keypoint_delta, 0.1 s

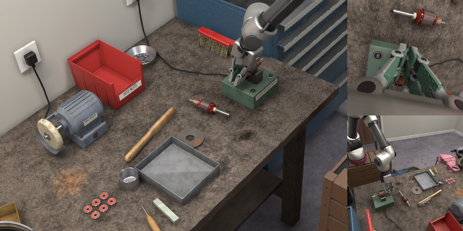R 83 1213 1473, -26 96 11, -70 -27 66, 7. Camera 2127, -7 68 73, 99 11 0

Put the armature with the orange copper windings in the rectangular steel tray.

R500480499496498507506502497
